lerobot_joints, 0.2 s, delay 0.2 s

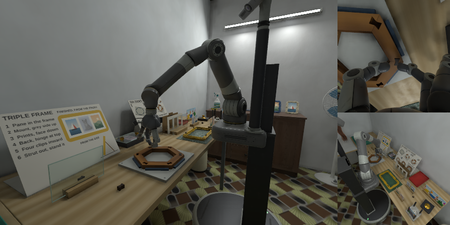R joints -68 31 -25 103 1 57 52, 424 399 47, 1 -1 -100, 85 -52 2, 16, tips 0 -21 158, 30 123 159, 0 18 161, -30 124 157. Torso joints 655. Base. Camera -61 1073 361, 48 -86 -16, -87 -49 0
{"j1.pos": -68.3, "j2.pos": 31.3, "j3.pos": -25.5, "j4.pos": 103.5, "j5.pos": 1.0, "j6.pos": 56.8, "j7.pos": 51.5, "grip.pos": 11, "thumb_x.pos": 0.0, "thumb_y.pos": -21.2, "thumb_z.pos": 157.7, "index_x.pos": 30.3, "index_y.pos": 123.1, "index_z.pos": 158.6, "middle_x.pos": 0.0, "middle_y.pos": 18.4, "middle_z.pos": 160.6, "ring_x.pos": -30.3, "ring_y.pos": 123.7, "ring_z.pos": 157.3, "t1.pos": 655.3, "forward.pos": 0.0, "left.pos": 0.0, "turn_left.pos": 0.0}

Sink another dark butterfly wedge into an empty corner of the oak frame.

{"j1.pos": -68.3, "j2.pos": 32.1, "j3.pos": -25.0, "j4.pos": 104.0, "j5.pos": 1.8, "j6.pos": 55.3, "j7.pos": 52.0, "grip.pos": 10, "thumb_x.pos": 0.0, "thumb_y.pos": -21.3, "thumb_z.pos": 157.8, "index_x.pos": 30.3, "index_y.pos": 125.1, "index_z.pos": 156.8, "middle_x.pos": 0.0, "middle_y.pos": 18.4, "middle_z.pos": 160.5, "ring_x.pos": -30.3, "ring_y.pos": 124.5, "ring_z.pos": 157.0, "t1.pos": 655.3, "forward.pos": 0.0, "left.pos": 0.0, "turn_left.pos": 0.0}
